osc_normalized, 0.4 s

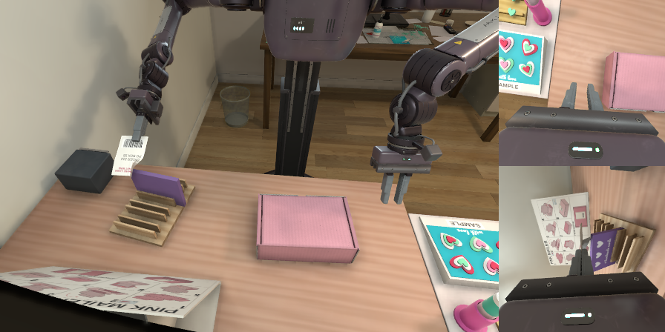R 432 -460 1032, 91 1 -41, -41 0 -91, 0. L 538 193 988, 38 3 -93, 6 -100 0, 20. Base. Camera 970 -85 1498, -70 -9 -71, -11 99 -2

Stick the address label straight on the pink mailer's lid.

[0.222, 0.545, 0.000, -0.003, -0.005, 0.056, 0.99, 0.000, 0.000, 0.000, 0.000, 0.000, 0.000, 0.63, 0.000, 0.000, 0.000]
